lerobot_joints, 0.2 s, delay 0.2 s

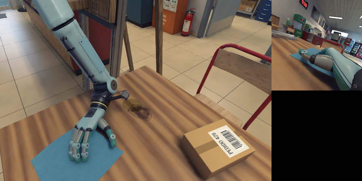R joints -62 82 22 92 29 -77 -3, 460 620 726, 32 55 -77, 78 30 54, 41, tips 92 48 93, 21 99 125, 4 109 124, -12 113 119, -29 100 104. Torso joints 675. Camera 511 894 1213, -47 -58 -67, -78 62 1
{"j1.pos": -61.6, "j2.pos": 81.7, "j3.pos": 22.5, "j4.pos": 91.7, "j5.pos": 29.2, "j6.pos": -77.0, "j7.pos": -3.3, "grip.pos": 43, "thumb_x.pos": 91.5, "thumb_y.pos": 47.6, "thumb_z.pos": 92.7, "index_x.pos": 21.4, "index_y.pos": 98.7, "index_z.pos": 124.6, "middle_x.pos": 4.4, "middle_y.pos": 109.0, "middle_z.pos": 124.5, "ring_x.pos": -12.1, "ring_y.pos": 112.6, "ring_z.pos": 119.5, "little_x.pos": -28.5, "little_y.pos": 99.9, "little_z.pos": 104.4, "t1.pos": 674.9}

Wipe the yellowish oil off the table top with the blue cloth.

{"j1.pos": -63.1, "j2.pos": 80.8, "j3.pos": 23.6, "j4.pos": 96.5, "j5.pos": 28.3, "j6.pos": -78.7, "j7.pos": -2.1, "grip.pos": 39, "thumb_x.pos": 91.5, "thumb_y.pos": 48.7, "thumb_z.pos": 92.7, "index_x.pos": 21.0, "index_y.pos": 96.2, "index_z.pos": 125.2, "middle_x.pos": 3.9, "middle_y.pos": 106.3, "middle_z.pos": 125.3, "ring_x.pos": -12.6, "ring_y.pos": 109.7, "ring_z.pos": 120.6, "little_x.pos": -28.2, "little_y.pos": 99.3, "little_z.pos": 105.2, "t1.pos": 674.7}
